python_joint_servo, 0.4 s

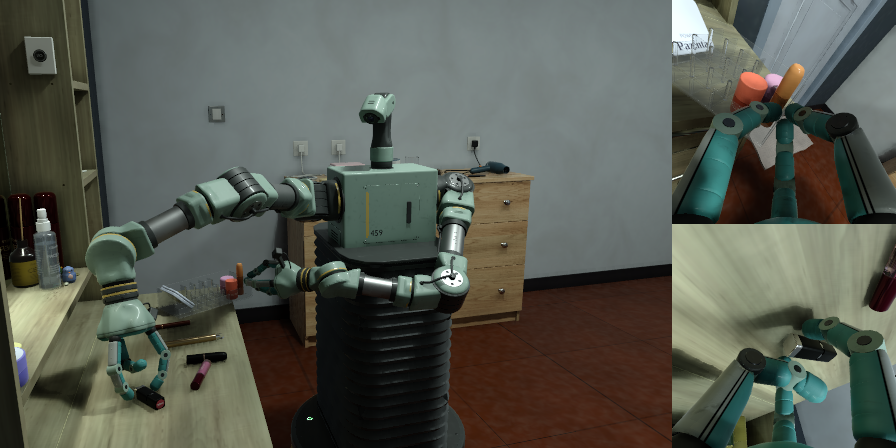R joints 108 32 127 47 43 83 48, 542 -641 14, 33 12 -94, 76 56 34, 40, tips 0 28 102, 24 14 146, -25 14 147. L joints 56 -20 -92 91 -78 31 -92, 100 -387 45, -64 -76 -13, -48 27 83, 5, tips 0 10 147, 9 -5 147, -10 -4 147. Torso joints 158. Camera 1462 -541 488, -94 26 -21, 27 96 -1
right.servo_j([1.893, 0.557, 2.210, 0.819, 0.743, 1.453, 0.835])
right.gripper.move(0.040)
right.move_thumb(0.000, 0.028, 0.102)
right.move_index(0.024, 0.014, 0.146)
right.move_middle(-0.025, 0.014, 0.147)
left.servo_j([0.979, -0.350, -1.613, 1.593, -1.360, 0.546, -1.613])
left.gripper.move(0.005)
left.move_thumb(0.000, 0.010, 0.147)
left.move_index(0.009, -0.005, 0.147)
left.move_middle(-0.010, -0.004, 0.147)
torso.move(0.158)

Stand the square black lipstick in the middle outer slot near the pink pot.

right.gripper.move(0.030)
right.move_index(0.018, 0.010, 0.147)
right.move_middle(-0.018, 0.010, 0.147)
left.servo_j([0.979, -0.350, -1.614, 1.594, -1.361, 0.545, -1.612])
left.gripper.move(0.000)
left.move_thumb(0.000, 0.009, 0.147)
left.move_index(0.000, 0.000, 0.142)
left.move_middle(-0.003, -0.007, 0.145)
